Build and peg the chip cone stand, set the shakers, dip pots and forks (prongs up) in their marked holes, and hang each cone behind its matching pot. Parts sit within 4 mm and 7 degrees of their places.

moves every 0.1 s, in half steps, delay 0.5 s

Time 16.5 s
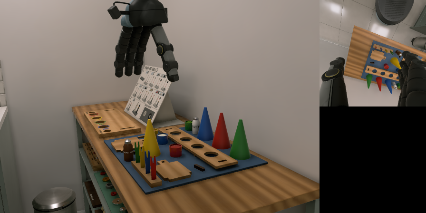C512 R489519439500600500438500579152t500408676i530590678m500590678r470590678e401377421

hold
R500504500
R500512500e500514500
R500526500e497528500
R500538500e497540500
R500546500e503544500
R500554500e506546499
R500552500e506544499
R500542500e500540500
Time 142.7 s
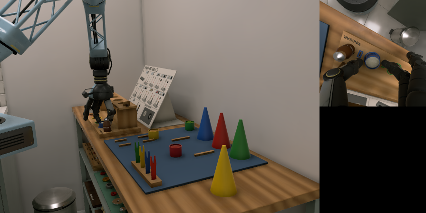C512 R431586587497600504428495570055t500459675i530606670m500537678r470607670e438436502

R569470407498474501500i500505496e443452448
R592484410498472501500e472472451
R605492417498472501500t500500501i500501499e509496450
R614500428498472501500
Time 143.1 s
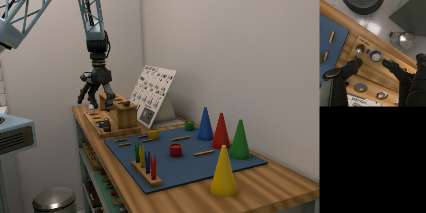C512 R433568576497600504421495561056t500459675i530620661m500538678r470624658e432424485

R620504439497472500500
R622512455497472500500
R623522472499476498500
R607536490499480498500
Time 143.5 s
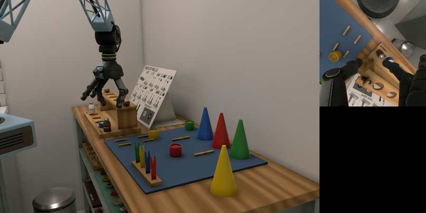C512 R451563558496600503410495543056t500459675i530625657m500538678r470624657e426418473

R578546505499486498500
R547548514500492497500
R521544511500494497500
R505528506
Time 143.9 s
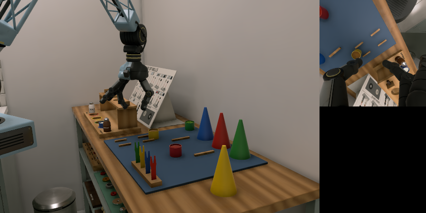C512 R477566547495600502403495524056t500459676i530625657m500538678r470624657e439426465

R500512503
hold
hold
R500504500
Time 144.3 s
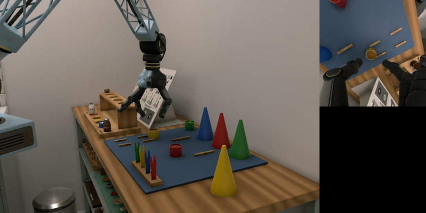C512 R489576549495600501401495516056t500459676i530625657m500538678r470624657e450435467

R498536501
R498566501
R498562501
R498538501
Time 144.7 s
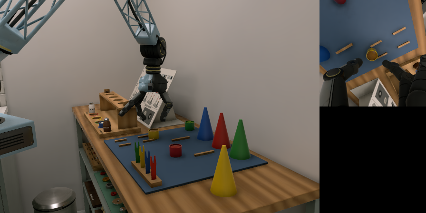C512 R489577549495600501401495516056t500459676i530625657m500538678r470624657e451436468

R499524498
R500522500
R500514500
hold
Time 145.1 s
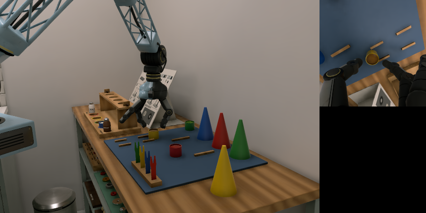C512 R489587549495600501401495516056t500459676i530625657m500538678r470624657e454439470

hold
hold
Rt500502500m500499501
Rt500506500m500496501
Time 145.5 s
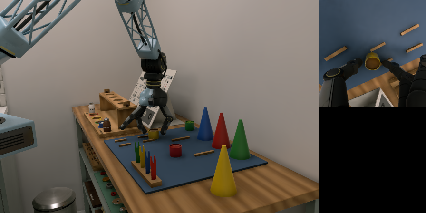C512 R489592549495600501401495516056t500459676i530625657m500538678r470624657e457443472

Rt500509499m500492500
Rt500506500m500495500
Rt500506500m500494500
Rt500502500m500499500
Rt500503499i500498501m500495499r500499500
Rt500506498i500494505m500490497r500496503
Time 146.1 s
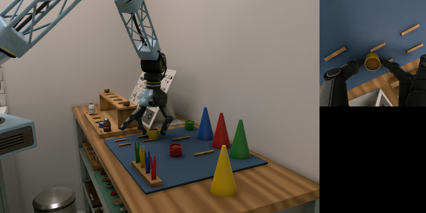C512 R489592549496600501401495516051t500462676i530625657m500536678r470624657e457443472

R500496500t500509498i500493506m500486496r500493506
R500472500t500508498i500492506r500492506
R500440500t500509498i500492506m500487497r500492506
R497406500i500492506r500492506e462458471
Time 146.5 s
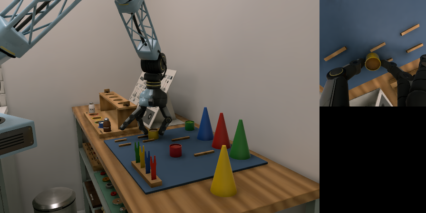C512 R489592549495600501401495516041t500467676i530624657m500531678r470624658e457443472

R495382504i500492505r500492505e451450467
R487368513i500492505r500492505e443446473
R476366524i500492505m500486496r500492505e440448486
R458380546500502500500i500492505r500492505e442454505
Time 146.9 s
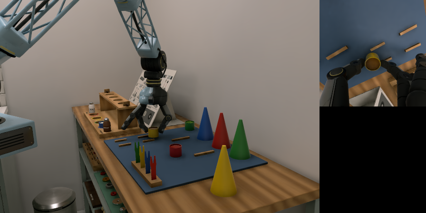C512 R489586549496600501401496516039t500468676i530615665m500530678r470615665e454439471

R440400566500504500500i500492504r500492505
R423426584501512502500
R412448592503520500500i500495502r500496502
R409466597504526499500
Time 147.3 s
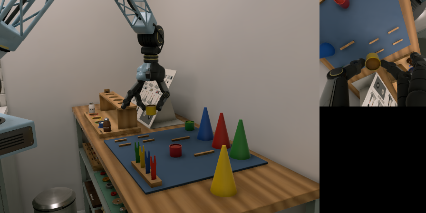C512 R487559552496600501401496516039t500468676i530606671m500530678r470606671e442428465

R407476599504530499500
R408486600504532499500i500498501r500499500
R407494599506534498500
R411502593506534498500
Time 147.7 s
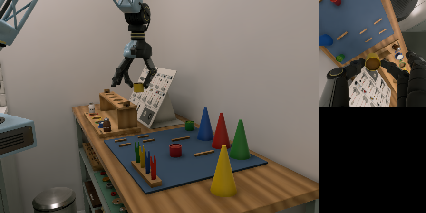C512 R471542568497600503403496524039t500468676i530597675m500530678r470598675e431421472

R415504590506534498500r500498500e475506558
R420510586508534497500e479510557
R424516581506532495500e483514559
R424522578505532496500
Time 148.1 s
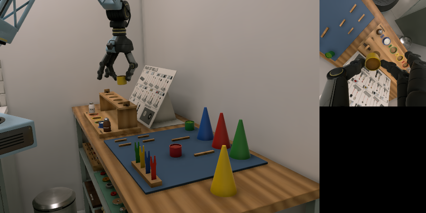C512 R451539590499600506412496547039t500468676i530595676m500530678r470596676e423420485

R428534577505530496500
R431548575505530496500
R438572567506532495500
R448598557506532495500
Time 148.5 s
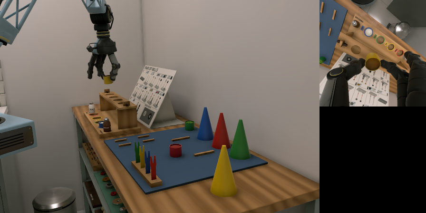C512 R433541609504599510426496568039t500468676i530595676m500530678r470594676e419422498

R466614537505528496500
R484614518503522495500
R495596504502516496500
R498572501503512498500e500528533
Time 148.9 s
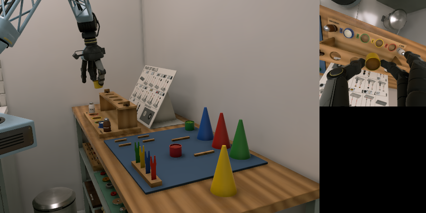C512 R419552625509599511444496583039t500468676i530595676m500530678r470594676e412428516

R502550499e503520520
R503536495502504499500
R500518497
hold
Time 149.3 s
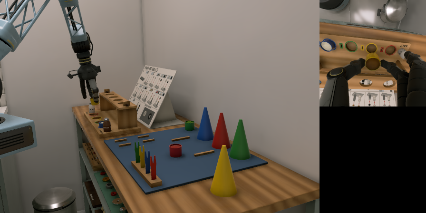C512 R413575630514599510460496592039t500468676i530595676m500530678r470594676e408437531

hold
hold
R504516499
R509532498501500502500
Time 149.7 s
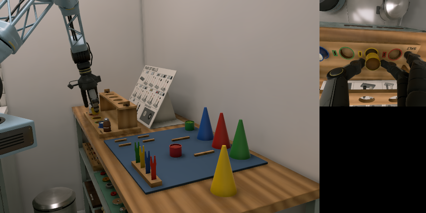C512 R413584630515598511463495593039t500468676i530595676m500530678r470594676e408440534

R508530497
R503514498
R495502497498500501500
R490500497497500505500
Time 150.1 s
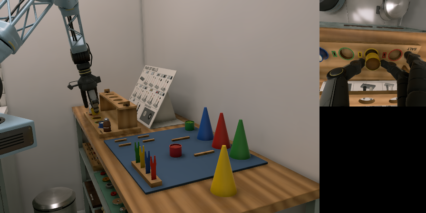C512 R414585630515598511463495593039t500468676i530595676m500530678r470594676e408441535

R499502498494500512500
R506506501494500518500
R512512503493500521500
R511512504494498518500
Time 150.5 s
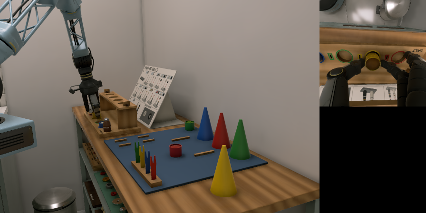C512 R414589629514598511463495593039t500468676i530595676m500530678r470594676e409443536

R507512502496500511500
R504508502
R500504500501500502500
hold
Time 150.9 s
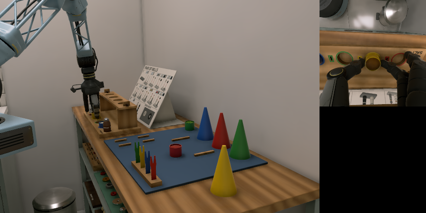C512 R414590630503600506464495593039t500468676i530595676m500530678r470594676e418447536

hold
Rt500504499m500493498
R500502500t500499500m500499500
Rm500501500
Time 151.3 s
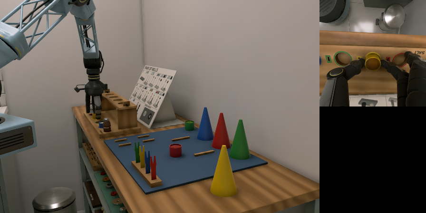C512 R415592630498600504464495593039t500468676i530595676m500530678r470594676e422451536

Rt500499500
Rt500499500m500500499
Rt500498500i500502499m500501500r500502499
Rt500494500i500504498m500504500r500504498
Rt500493500m500504500
